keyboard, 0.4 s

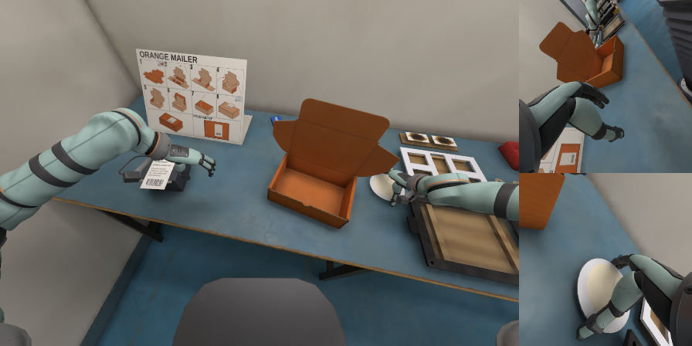R 431 549 310, 0 100 4, -5 -4 100, 81, tips 13 -23 96, 18 101 97, 4 100 98. L -169 417 278, 3 100 2, -98 3 -22, 50, tips 12 -8 105, 18 -70 105, 4 -70 105. Base. Head 0 46. Camera 554, 0 83 56, 100 0 0

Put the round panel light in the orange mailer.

R> a19 r1 s32 thumb 0 -1 0 index 0 2 0 middle 0 1 1
